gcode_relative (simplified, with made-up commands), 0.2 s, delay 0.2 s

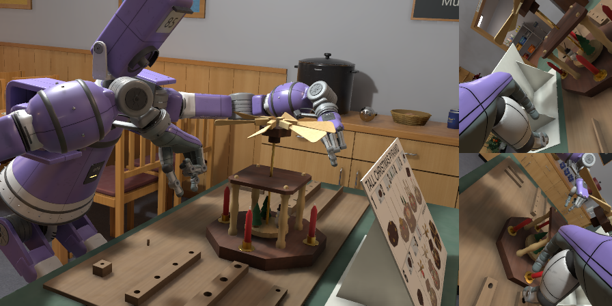R 440 -174 173, 31 -4 -95, 22 98 3, 14, tips 15 26 124, 15 68 126, 7 43 74, -10 41 66. L 631 266 166, 38 -17 -91, -26 93 -28, 13, tips 15 -27 124, 15 -66 126, 6 -44 74, -10 -40 66. Base. Camera 913 -962 485, -42 87 -25, 89 45 6

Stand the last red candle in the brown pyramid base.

T1 G91 G1 X0.5 Y-1.1 Z0.2 A0.0 B0.0 C0.0 S14.9
T2 G91 G1 X0.0 Y0.0 Z0.0 A0.0 B0.0 C0.0 S12.4
